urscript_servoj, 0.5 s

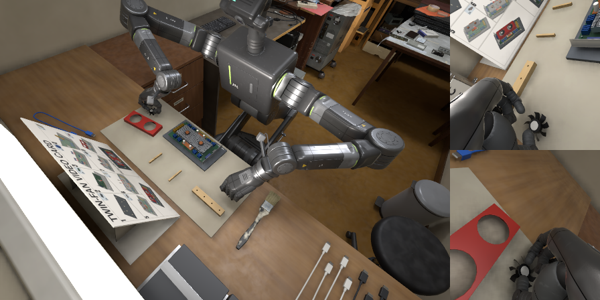R joints 134 42 -124 129 82 -100 152, 426 -252 811, 0 0 -100, 32 -95 0, 9, tips 17 30 106, 18 63 108, 7 44 68, -9 40 60, -21 40 54. L joints 134 76 -117 121 91 -52 12, 477 271 843, -1 0 -100, -83 56 0, 16, tips 17 -24 107, 18 -65 108, 6 -43 74, -10 -40 66, -21 -39 59. Torso joints 139. Base. Camera 786 416 1531, -48 -33 -81, -66 75 9
servoj([2.3311, 0.7280, -2.1564, 2.2526, 1.4388, -1.7386, 2.6549]) # right
rq_move(232) # right
set_thumb([0.017, 0.030, 0.106]) # right
set_index([0.018, 0.063, 0.108]) # right
set_middle([0.007, 0.044, 0.068]) # right
set_ring([-0.009, 0.040, 0.060]) # right
set_little([-0.021, 0.040, 0.054]) # right
servoj([2.3313, 1.3206, -2.0392, 2.1120, 1.5813, -0.9111, 0.2092]) # left
rq_move(214) # left
set_thumb([0.017, -0.024, 0.107]) # left
set_index([0.018, -0.065, 0.108]) # left
set_middle([0.006, -0.043, 0.074]) # left
set_ring([-0.010, -0.040, 0.066]) # left
set_little([-0.021, -0.039, 0.059]) # left
set_torso([0.139])
set_base([0.000, 0.000, 0.0000])

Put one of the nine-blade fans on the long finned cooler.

servoj([2.4200, 0.6397, -2.0493, 2.2392, 1.5736, -1.7715, 2.5856]) # right
rq_move(239) # right
set_thumb([0.018, 0.031, 0.106]) # right
set_index([0.019, 0.060, 0.107]) # right
set_middle([0.006, 0.044, 0.065]) # right
set_ring([-0.010, 0.042, 0.058]) # right
set_little([-0.021, 0.041, 0.052]) # right
rq_move(225) # left
set_thumb([0.017, -0.028, 0.106]) # left
set_index([0.018, -0.066, 0.108]) # left
set_middle([0.007, -0.043, 0.074]) # left
set_ring([-0.010, -0.041, 0.066]) # left
set_little([-0.021, -0.039, 0.060]) # left
set_base([0.000, 0.000, -0.0002])
